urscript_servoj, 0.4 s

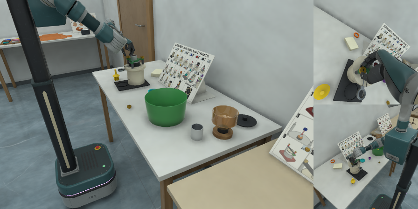R joints 45 7 -79 99 9 -104 92, 457 113 951, -1 -2 -100, 96 -27 0, 20, tips 15 30 124, 23 64 125, 6 65 125, -10 43 56, -22 42 51. Torso joints 844. Base. Camera 29 -1288 1333, 36 80 -48, 90 -43 -4
servoj([0.7924, 0.1163, -1.3814, 1.7292, 0.1538, -1.8178, 1.5978])
rq_move(202)
set_thumb([0.015, 0.030, 0.124])
set_index([0.023, 0.064, 0.125])
set_middle([0.006, 0.065, 0.125])
set_ring([-0.010, 0.043, 0.056])
set_little([-0.022, 0.042, 0.051])
set_torso([0.844])
set_base([0.000, 0.000, 0.0000])

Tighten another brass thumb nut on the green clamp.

servoj([0.8567, 0.2613, -1.4203, 1.8474, 0.2708, -1.5366, 1.2880])
rq_move(175)
set_thumb([0.015, 0.024, 0.124])
set_index([0.024, 0.069, 0.125])
set_middle([0.006, 0.069, 0.125])
set_ring([-0.010, 0.040, 0.062])
set_little([-0.022, 0.040, 0.055])
set_base([0.000, 0.000, 0.0005])
